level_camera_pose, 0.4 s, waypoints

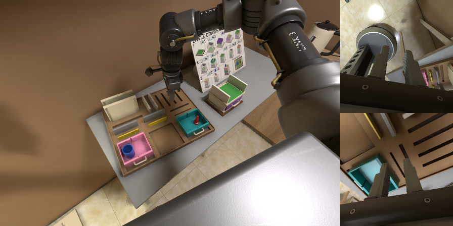R 5 497 478, 0 100 0, -24 0 97, 24. L -496 294 80, 0 100 0, 9 0 100, 26. Base. Camera 642, 0 79 61, 100 0 0
R501624369500600500476500597024 L376574270500600500509500600026 B500500500

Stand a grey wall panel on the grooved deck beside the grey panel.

R484632363500600500455500589024
